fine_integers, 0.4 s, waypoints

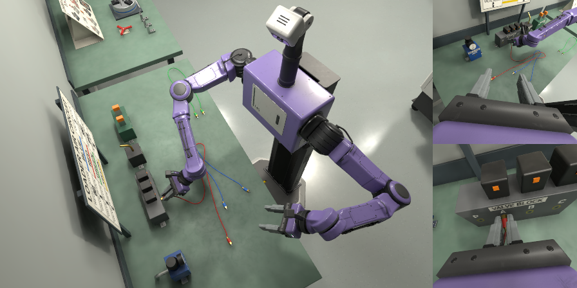R 640 -55 916, 77 -14 -62, -18 -98 0, 13. L 419 334 1176, 45 -67 -59, -83 -56 0, 56. Base. Camera 692 520 2155, -27 -45 -85, -81 58 -5
64025,-5457,91647,27503,-2492,13317,1275,41858,33368,117575,21814,-11602,11143,5600,0,0,0

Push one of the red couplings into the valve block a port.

63792,-5405,91650,27512,-2488,13280,0,41789,33351,117605,21815,-11606,11152,5600,-3,0,1
